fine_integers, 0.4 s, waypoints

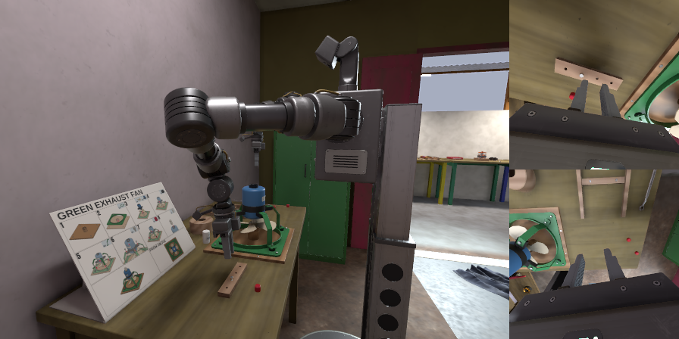R 495 -299 302, 0 0 -100, 27 -96 0, 36. L 375 295 90, -10 -3 -99, 18 -98 1, 24. Base. Camera 51 950 459, 34 -93 -14, -94 -34 0
49541,-29893,30184,31107,4284,23,3636,37510,29541,8954,31014,2850,-1676,2360,0,0,0

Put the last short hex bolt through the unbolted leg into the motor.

49544,-29937,30163,31109,4283,21,3636,36384,32393,7049,29920,7700,-2204,2360,-13,0,0
